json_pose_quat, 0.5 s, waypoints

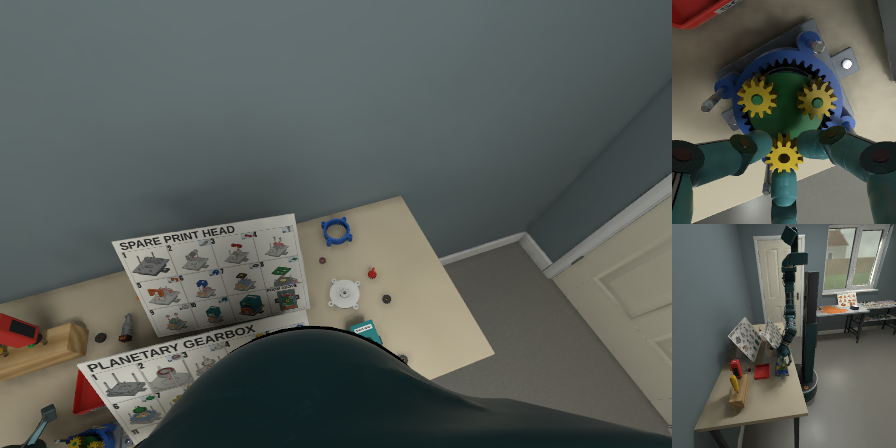R 164 528 82, 0 1 -100, -79 -61 0, 21, tips 0 -19 152, 16 9 151, -16 9 152. Base. Camera 100 -16 856, 55 -13 -82, -23 -97 0
{"arm": {"position": [0.164, 0.528, 0.082], "rotation": [0.002, -0.897, 0.442, 0.002], "gripper": 0.021, "thumb": [0.000, -0.019, 0.152], "index": [0.016, 0.009, 0.151], "middle": [-0.016, 0.009, 0.152]}, "base": [0.000, 0.000, 0.000]}

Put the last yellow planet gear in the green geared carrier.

{"arm": {"position": [0.164, 0.528, 0.077], "rotation": [0.002, -0.897, 0.442, 0.004], "gripper": 0.006, "thumb": [0.000, -0.008, 0.147], "index": [0.004, 0.000, 0.145], "middle": [-0.004, 0.000, 0.146]}}
